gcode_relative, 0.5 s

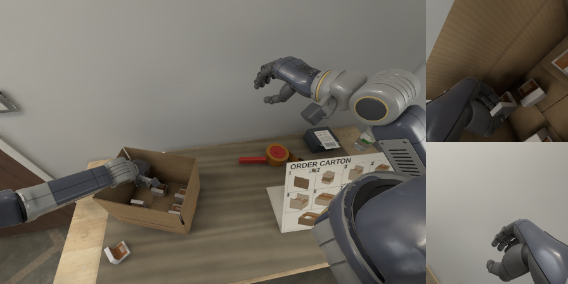R 443 -288 517, 55 15 -82, 79 21 57, 25, tips 15 26 124, 21 67 126, 4 66 125, -13 67 121, -27 69 109. L 549 118 120, 1 28 -96, -85 51 14, 8, tips 15 -34 124, 21 -58 125, 4 -58 125, -13 -55 121, -28 -55 110. Base. Head -20 50. Camera 106 -27 803, 60 -22 -77, -34 -94 0

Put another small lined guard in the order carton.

T1 G91 G1 X-0.3 Y0.0 Z0.1 A0.0 B0.0 C0.0 S25.3
T2 G91 G1 X1.8 Y1.1 Z-55.1 A0.0 B0.0 C0.0 S0.0
